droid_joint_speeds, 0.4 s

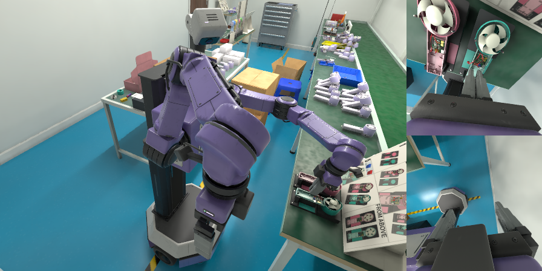R joints 170 -15 -49 94 53 -110 -13, 368 -441 343, 0 0 -100, 0 -100 0, 94. L joints 92 8 94 55 55 123 20, 577 25 78, -16 -5 -99, 25 -97 1, 6. Torso joints 579. Base. Camera 433 -645 720, -37 70 -61, 87 50 5

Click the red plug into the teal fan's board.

[0.00, 0.00, 0.00, 0.01, 0.00, 0.01, 0.00, 0.00, 0.11, -0.01, -0.21, 0.04, 0.00, 0.03, -1.36, 0.90, 0.002, 0.000, 0.000, 0.000]
